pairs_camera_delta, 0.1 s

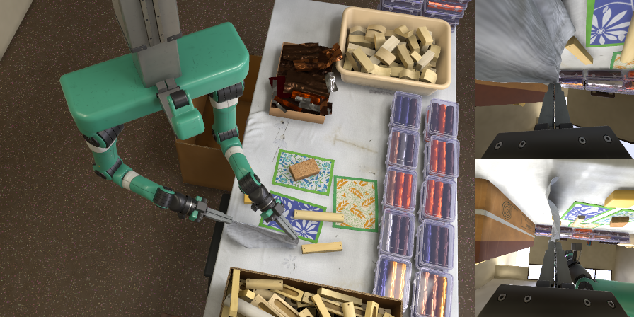R -33 218 1809, 91 35 24, 20 -86 47, 2. L 197 270 1790, 64 75 15, 56 -60 57, 2. Base. Camera 1845, 0 -48 -88

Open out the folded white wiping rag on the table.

R: position x=+8 y=-50 z=+2 rotation rx=-0.6 ry=+2.8 rz=-2.1 grip=+2 | L: position x=+17 y=-59 z=-1 rotation rx=-2.8 ry=+2.2 rz=-5.5 grip=-2 | base forward=+0 left=+0 turn_left=+0.0
